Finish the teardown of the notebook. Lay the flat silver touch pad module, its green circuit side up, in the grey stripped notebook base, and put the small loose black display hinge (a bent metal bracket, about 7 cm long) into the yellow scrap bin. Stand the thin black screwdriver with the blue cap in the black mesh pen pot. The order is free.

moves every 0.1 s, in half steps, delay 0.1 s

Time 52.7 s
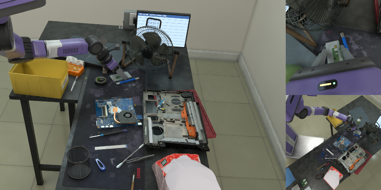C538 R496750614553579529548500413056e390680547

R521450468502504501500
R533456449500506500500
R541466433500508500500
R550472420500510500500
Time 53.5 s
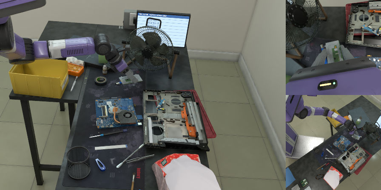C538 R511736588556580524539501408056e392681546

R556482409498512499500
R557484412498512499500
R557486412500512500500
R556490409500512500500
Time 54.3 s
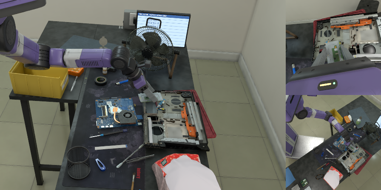C538 R535732548559580513521500402056e410684543

R556504409501512498500
R555504411498512499500
R553504415498512499500
R550502420500510500500
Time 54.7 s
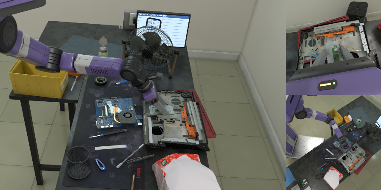C538 R547734528560580507512500401056e423684539

R542500432500508500500
R532498447501508498500
R517498471
R506498489
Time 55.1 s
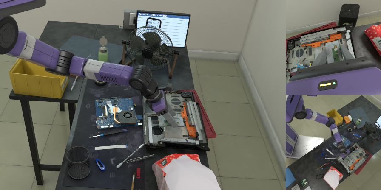C538 R556734513560580503505500400056e433684535

hold
hold
hold
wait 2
R497498501
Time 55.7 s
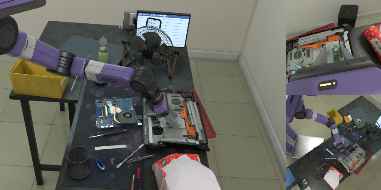C538 R557734511561580503505500400056e434684535

hold
hold
hold
R504512500500498500500
R509530500
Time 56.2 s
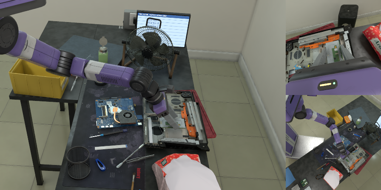C538 R556735512561580503505500400056e434684535

R510536498
R507534499500498500500
R504526497
R501516498
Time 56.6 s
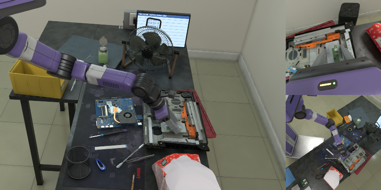C538 R559742512560580504506500400056e435686532

R498508499
hold
R498500499
hold
R498500499500500500512
hold
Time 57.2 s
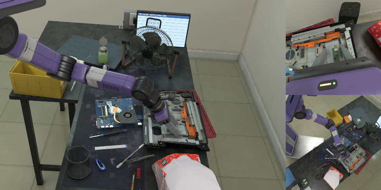C538 R559745511561579504506500400056e435687531

hold
R500498500
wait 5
R501496498
hold
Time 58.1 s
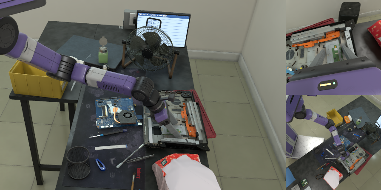C538 R559745511561580504506500400068e435687531

hold
hold
R498494499
R498482499e503482504
R500468500e503464504
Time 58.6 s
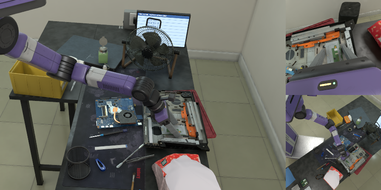C538 R559745511561580504506500400068e435687531

R500456500e502456501
R498448499e502456501
R498446499e501456503
R498454499e502458501
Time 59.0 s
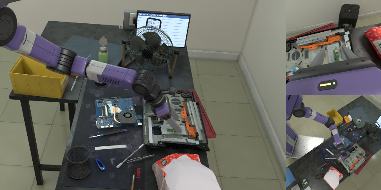C538 R559736511561580504506500400068e436678532

R498458499e503460499
R500456500e503460499
R500458500e503460499
R498460499e501460498
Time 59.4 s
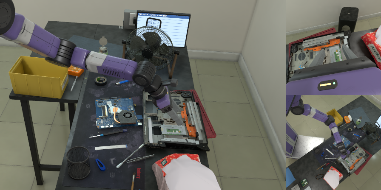C538 R559726511560580504506500400068e436668532

R498462499e501460498
R498468499e502462496
R501482498e502476496
Re501494498
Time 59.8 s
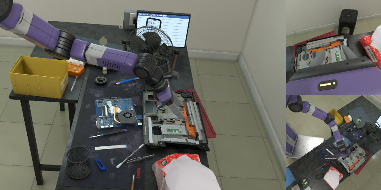C538 R559718511560580504506500400068e435659531

hold
hold
hold
R498496499
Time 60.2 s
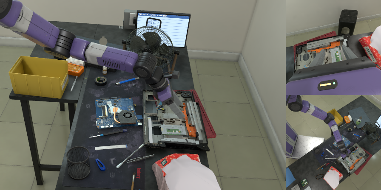C538 R559718511561580504506500400068e436659531

hold
R498496495
R499496488498502499500e497506492
R500494482496504498500e494514486
R500494478495504497500e490518484
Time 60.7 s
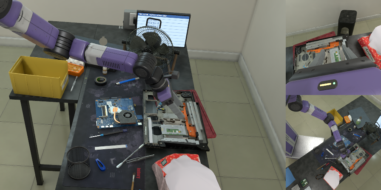C538 R559717510561579502505499400068e435659530

R499494470494504495500e488522480
R501490467492504494500e484526474
R500488464491506491500e483532467
R500484462491506491500e479534462
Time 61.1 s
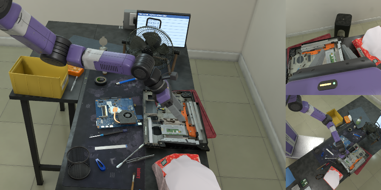C538 R559716503564577496502493400068e433664526

R499482463489504490500e479536458
R498482465490504488500e476538451
R496480469491504486500e472538445
R494478472489502486500e470538440
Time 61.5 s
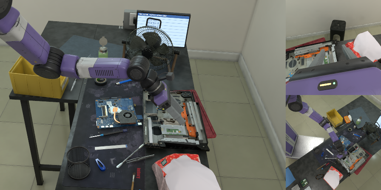C538 R558712496570571488497485401068e428672517

R490478479490500484500e469536434
R487478486492498485500e467534429
R483480494494496486500e467532424
R478486500495496484500e465530419
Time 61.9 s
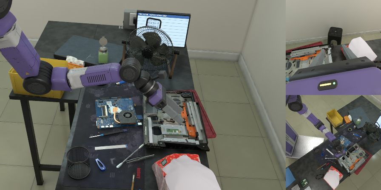C538 R556708492577561483495479402068e420680502

R471488508497494485500e464526416
R466492514497490487500e466520413
R460498517499488488500
R453506521503488490500
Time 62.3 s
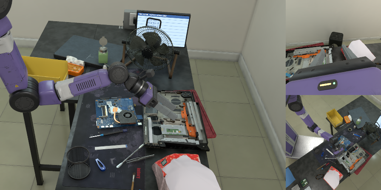C538 R549706494584552486499476403068e412686484

R447512524504486493500
R439516522505486496500e467496411
R432522523505486498500e468492414
R426528521504484500500
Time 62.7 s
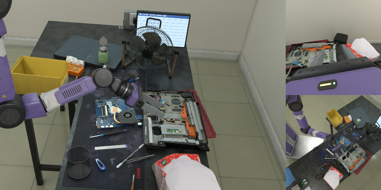C538 R536710500588548496507479403068e404687464

R423532519505484503500
R421532513508486506500e474478419
R418534510507488508500e478474421
R417534504506488510500e479472426
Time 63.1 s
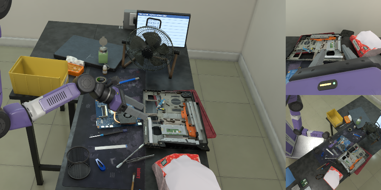C538 R519717504586550508519484403068e397683445

R419532501508490511500e481470432
R420532497508490511500e483470437
R424530495505492512500e485470443
R429524493505494512500e488470449
